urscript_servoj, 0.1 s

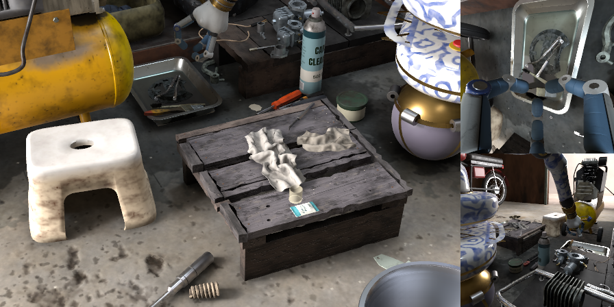R joints 12 85 36 72 -101 20 -117, 703 130 139, 48 16 -87, -82 -26 -50, 27, tips 0 -22 132, 18 11 133, -18 11 133. Torso joints 21. Camera 96 1544 949, 27 -76 -59, -94 -33 0
servoj([0.2087, 1.4791, 0.6336, 1.2582, -1.7686, 0.3440, -2.0492])
rq_move(207)
set_thumb([0.000, -0.022, 0.132])
set_index([0.018, 0.011, 0.133])
set_middle([-0.018, 0.011, 0.133])
set_torso([0.021])

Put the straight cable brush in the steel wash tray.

servoj([0.2259, 1.4229, 0.6369, 1.3344, -1.7713, 0.3564, -2.0219])
rq_move(206)
